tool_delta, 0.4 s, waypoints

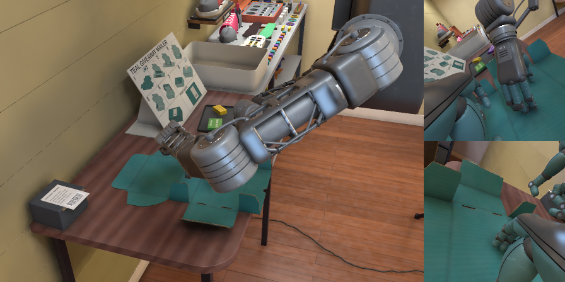R 34 884 1168, -1 100 0, -73 -1 -68, 67, tips 15 8 124, 21 89 126, 4 91 125, -12 91 122. L -66 804 1110, 2 99 10, -25 10 -96, 29, tips 16 -16 107, 16 -77 108, 6 -43 74, -10 -40 66. Base. Camera 1741, -1 54 84, 100 2 0

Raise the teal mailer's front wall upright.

R503492516500500500504t501496500i500501500m500499501r500501500 L548571485500501500499t500500500i500500500m500500500r500500500 B500500500
